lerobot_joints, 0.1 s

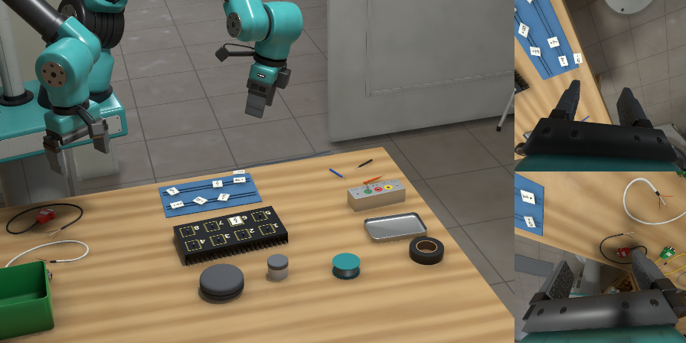R joints -34 45 102 -23 47 27, 571 55 148, 0 0 -100, 42 -91 0, 94. L joints 18 25 106 -10 52 39, 505 458 136, -9 -23 -97, -77 63 -8, 61. Camera 2054 -139 947, -81 30 -51, 38 92 -5
{"right_j1.pos": -33.9, "right_j2.pos": 45.0, "right_j3.pos": 101.9, "right_j4.pos": -22.9, "right_j5.pos": 46.8, "right_j6.pos": 26.8, "right_grip.pos": 100, "left_j1.pos": 18.1, "left_j2.pos": 25.2, "left_j3.pos": 105.7, "left_j4.pos": -9.8, "left_j5.pos": 52.4, "left_j6.pos": 39.4, "left_grip.pos": 64}

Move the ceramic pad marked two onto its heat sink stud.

{"right_j1.pos": -33.0, "right_j2.pos": 43.9, "right_j3.pos": 103.4, "right_j4.pos": -23.4, "right_j5.pos": 46.4, "right_j6.pos": 26.4, "right_grip.pos": 100, "left_j1.pos": 15.6, "left_j2.pos": 31.7, "left_j3.pos": 96.8, "left_j4.pos": -3.6, "left_j5.pos": 56.3, "left_j6.pos": 45.5, "left_grip.pos": 59}
